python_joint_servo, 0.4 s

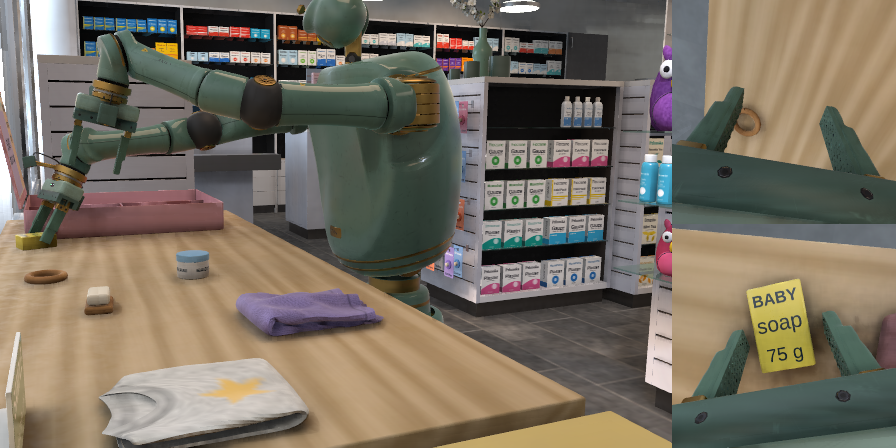R joints 91 3 -73 22 88 -65 18, 787 -130 25, 46 16 -87, 31 -95 -1, 67. L joints 100 5 -61 52 103 -120 -9, 687 63 186, 25 -6 -97, -97 2 -25, 70. Torso joints 223. Base. Camera 800 1402 267, -41 -90 -15, -91 42 1
right.servo_j([1.590, 0.046, -1.268, 0.386, 1.531, -1.135, 0.318])
right.gripper.move(0.067)
left.servo_j([1.753, 0.085, -1.072, 0.911, 1.801, -2.094, -0.162])
left.gripper.move(0.070)
torso.move(0.223)
base.move(0.000, 0.000, 0.000)

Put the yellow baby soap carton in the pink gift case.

right.servo_j([1.594, 0.033, -1.263, 0.360, 1.536, -1.132, 0.301])
right.gripper.move(0.030)
